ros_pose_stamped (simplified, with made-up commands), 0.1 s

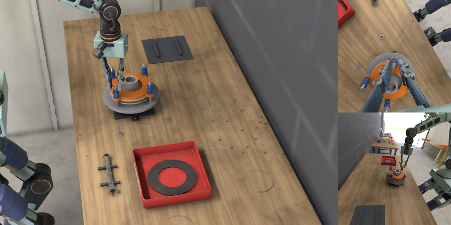R 468 -58 144, 0 1 -100, -94 35 0, 22. Base. Camera 363 -1563 1231, 14 76 -63, 98 -19 -1
pose: {position: {x: 0.4682, y: -0.0576, z: 0.1438}, orientation: {x: -0.570, y: 0.822, z: 0.003, w: 0.002}}
gripper: {position: 0.0217}
base: {forward: 0.0000, left: 0.0000, turn_left: 0.000}

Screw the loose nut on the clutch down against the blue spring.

pose: {position: {x: 0.4682, y: -0.0578, z: 0.1436}, orientation: {x: -0.757, y: 0.653, z: 0.003, w: 0.001}}
base: {forward: 0.0002, left: 0.0000, turn_left: 0.000}
